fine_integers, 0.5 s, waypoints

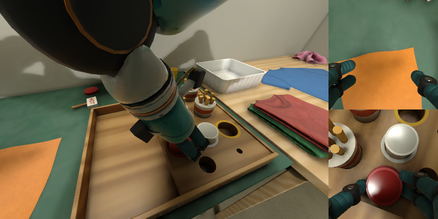R 320 -113 62, 17 -39 -90, -92 -39 0, 41, tips 0 -29 146, 12 29 147, -12 29 147. L 459 271 152, 17 -4 -99, -26 -97 0, 77, tips 0 48 145, 12 -46 146, -12 -46 146. Base. Head -20 40. Camera 188 -29 272, 72 -26 -64, -34 -94 0
32049,-11317,6224,23757,-15788,5350,4140,0,-2927,14560,1151,2901,14657,-1151,2945,14666,45852,27061,15217,30837,-4025,2656,7666,0,4759,14543,1152,-4610,14646,-1152,-4623,14645,0,0,0,-3498,7001

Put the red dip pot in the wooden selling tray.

32085,-11308,5854,23878,-15677,5392,4689,0,-3299,14570,1152,3215,14636,-1152,3256,14649,45860,27045,15194,30847,-4031,2728,7642,0,4784,14542,1152,-4605,14645,-1152,-4592,14644,16,0,0,-3494,7002
